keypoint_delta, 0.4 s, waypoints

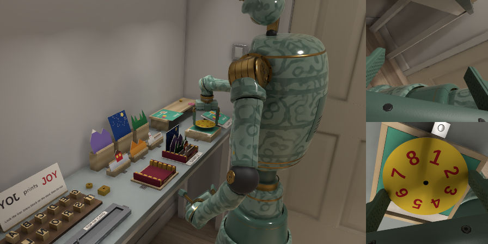R 144 642 1614, 1 100 0, 99 -1 10, 107. L 109 788 1161, 13 25 96, 76 -64 7, 110. Base. Camera 1508, 1 37 93, 100 -4 0

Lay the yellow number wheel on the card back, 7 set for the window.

R500506500504501501495501500 L500500500 B500500500
